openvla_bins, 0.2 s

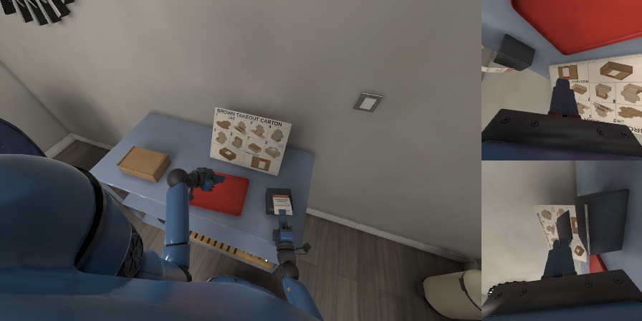R 177 224 808, 5 -77 64, -1 64 77, 0. L -88 85 849, 61 9 78, -56 -65 51, 0. Base. Head 20 52. Camera 1701, 0 -61 -79

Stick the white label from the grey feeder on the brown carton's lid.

128 131 118 128 128 128 0 128 128 128 128 128 128 0 128 128 128 128 128
